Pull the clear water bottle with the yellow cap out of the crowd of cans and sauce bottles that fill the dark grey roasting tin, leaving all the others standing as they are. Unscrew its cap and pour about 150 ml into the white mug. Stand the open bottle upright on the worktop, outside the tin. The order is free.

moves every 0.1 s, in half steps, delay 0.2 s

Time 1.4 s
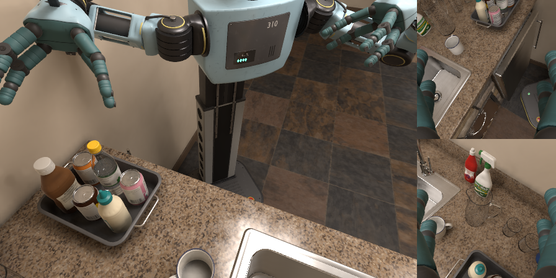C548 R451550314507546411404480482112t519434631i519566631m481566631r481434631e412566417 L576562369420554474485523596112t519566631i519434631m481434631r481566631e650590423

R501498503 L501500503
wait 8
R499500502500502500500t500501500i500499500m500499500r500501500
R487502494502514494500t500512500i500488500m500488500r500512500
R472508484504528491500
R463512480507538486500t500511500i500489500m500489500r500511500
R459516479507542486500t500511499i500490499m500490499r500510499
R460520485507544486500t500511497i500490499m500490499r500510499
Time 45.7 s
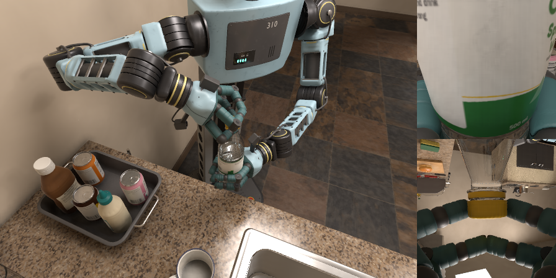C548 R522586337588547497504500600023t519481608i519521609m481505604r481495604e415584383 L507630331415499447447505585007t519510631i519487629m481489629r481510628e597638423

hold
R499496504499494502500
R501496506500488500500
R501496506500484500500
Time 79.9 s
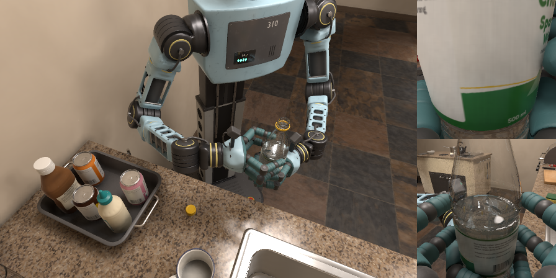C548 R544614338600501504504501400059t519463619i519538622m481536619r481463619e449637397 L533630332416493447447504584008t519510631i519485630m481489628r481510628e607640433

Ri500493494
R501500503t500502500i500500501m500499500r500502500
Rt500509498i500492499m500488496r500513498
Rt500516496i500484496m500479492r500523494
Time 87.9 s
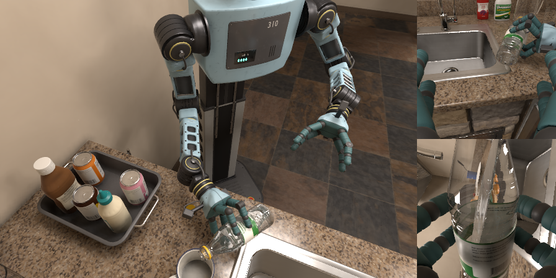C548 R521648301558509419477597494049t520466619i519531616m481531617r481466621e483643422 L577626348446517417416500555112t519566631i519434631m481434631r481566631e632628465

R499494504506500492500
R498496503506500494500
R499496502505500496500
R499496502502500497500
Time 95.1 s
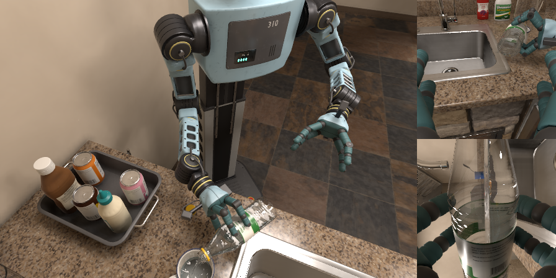C548 R521645301560509420495600507049t520466619i519531616m481531617r481466621e484643421 L577626348446517417416500555112t519566631i519434631m481434631r481566631e632628465

hold
hold
hold
hold
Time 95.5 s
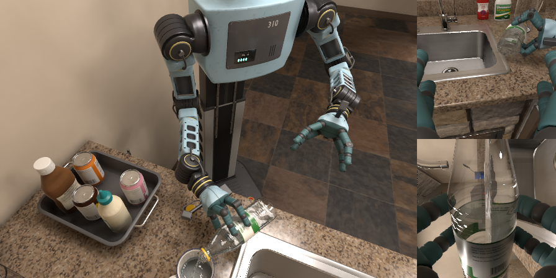C548 R521645301560509420495600507049t520466619i519531616m481531617r481466621e484643421 L577626348446517417416500555112t519566631i519434631m481434631r481566631e632628465

hold
hold
hold
hold
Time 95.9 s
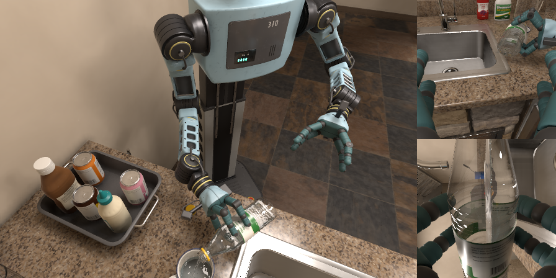C548 R521645301560509420495600507049t520466619i519531616m481531617r481466621e484643421 L577626348446517417416500555112t519566631i519434631m481434631r481566631e632628465

hold
hold
hold
hold
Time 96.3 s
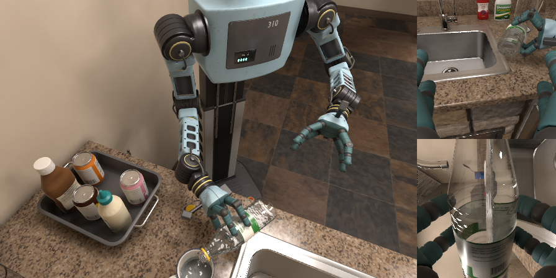C548 R521645301560509420495600507049t520466619i519531616m481531617r481466621e484643421 L577626348446517417416500555112t519566631i519434631m481434631r481566631e632628465

hold
hold
hold
hold
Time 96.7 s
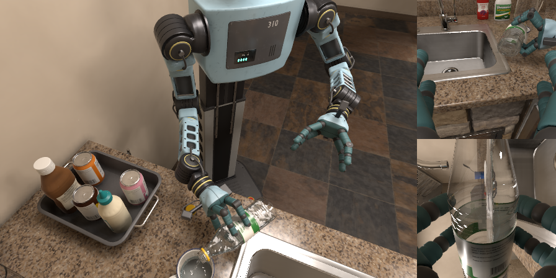C548 R521645301560509420495600507049t520466619i519531616m481531617r481466621e484643421 L577626348446517417416500555112t519566631i519434631m481434631r481566631e632628465

hold
hold
hold
hold
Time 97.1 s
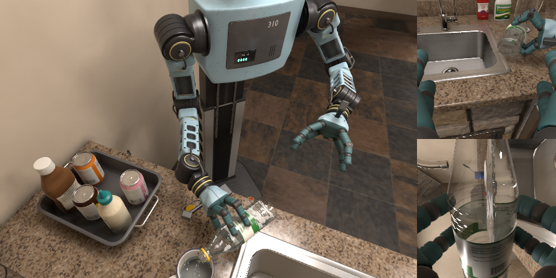C548 R521645301560509420495600507049t520466619i519531616m481531617r481466621e484643421 L577626348446517417416500555112t519566631i519434631m481434631r481566631e632628465

hold
hold
hold
hold
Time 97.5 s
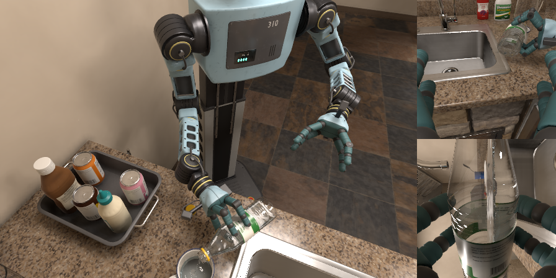C548 R521645301560509420495600507049t520466619i519531616m481531617r481466621e484643421 L577626348446517417416500555112t519566631i519434631m481434631r481566631e632628465

hold
hold
hold
hold
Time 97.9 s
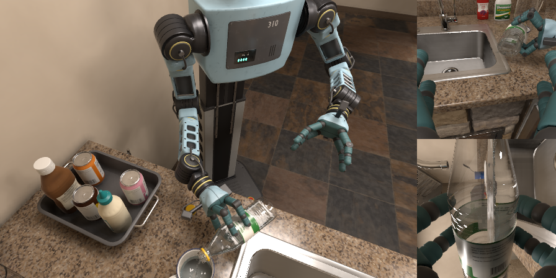C548 R521645301560509420495600507049t520466619i519531616m481531617r481466621e484643421 L577626348446517417416500555112t519566631i519434631m481434631r481566631e632628465

hold
hold
hold
hold
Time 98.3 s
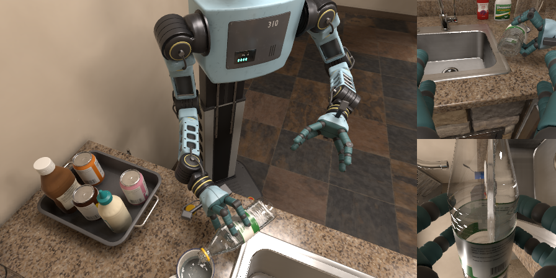C548 R521645301560509420495600507049t520466619i519531616m481531617r481466621e484643421 L577626348446517417416500555112t519566631i519434631m481434631r481566631e632628465

hold
hold
hold
hold
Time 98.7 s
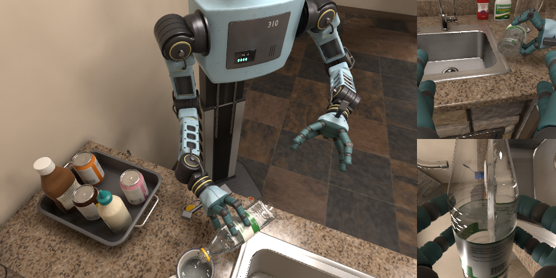C548 R521645301560509420495600507049t520466619i519531616m481531617r481466621e484643421 L577626348446517417416500555112t519566631i519434631m481434631r481566631e632628465

hold
hold
hold
hold
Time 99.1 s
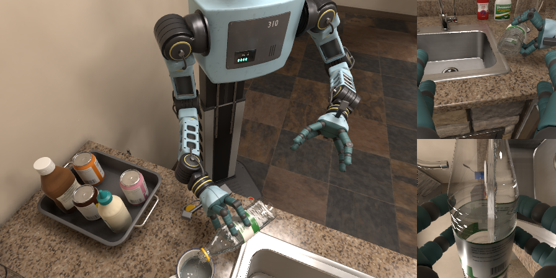C548 R521645301560509420495600507049t520466619i519531616m481531617r481466621e484643421 L577626348446517417416500555112t519566631i519434631m481434631r481566631e632628465

hold
hold
hold
hold
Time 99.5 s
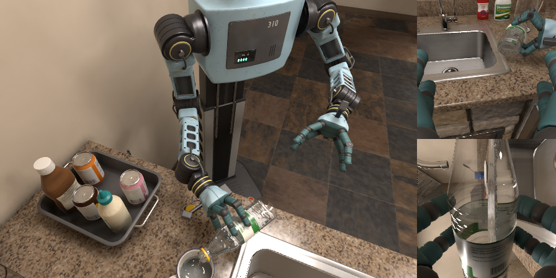C548 R521645301560509420495600507049t520466619i519531616m481531617r481466621e484643421 L577626348446517417416500555112t519566631i519434631m481434631r481566631e632628465

hold
hold
hold
hold
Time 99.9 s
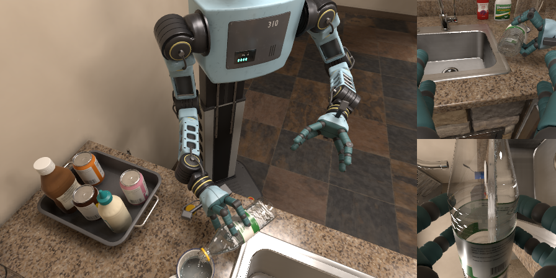C548 R521645301560509420495600507049t520466619i519531616m481531617r481466621e484643421 L577626348446517417416500555112t519566631i519434631m481434631r481566631e632628465

R499502502496498507500
R499506502490498515500
R499512502484498523500
R498516503478500529500
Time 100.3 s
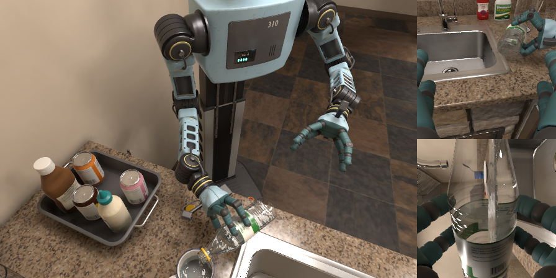C548 R521645301560509420493600506049t520466619i519531616m481531617r481466621e483643421 L577626348446517417416500555112t519566631i519434631m481434631r481566631e632628465

R499514504475500534500
R503510507474500535500
R506504506474500535500e488500504
R507498507474500535500e489500505
